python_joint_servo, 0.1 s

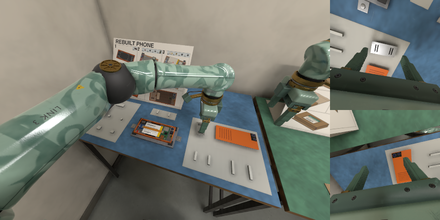R joints 123 56 -115 92 -109 101 -77, 528 -352 127, 0 0 -100, -98 18 0, 84. L joints 103 -11 -102 59 128 -97 5, 512 -103 54, 0 1 -100, 100 -7 0, 80. Torso joints 270. Base. Head 8 46. Camera 174 10 454, 69 9 -72, 13 -99 0
right.servo_j([2.146, 0.973, -2.006, 1.613, -1.905, 1.761, -1.352])
right.gripper.move(0.084)
left.servo_j([1.797, -0.196, -1.776, 1.033, 2.237, -1.699, 0.089])
left.gripper.move(0.080)
torso.move(0.270)
base.move(0.000, 0.000, 0.000)
head.move(0.132, 0.801)

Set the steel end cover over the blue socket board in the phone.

left.servo_j([1.760, -0.200, -1.788, 1.027, 2.198, -1.670, 0.078])
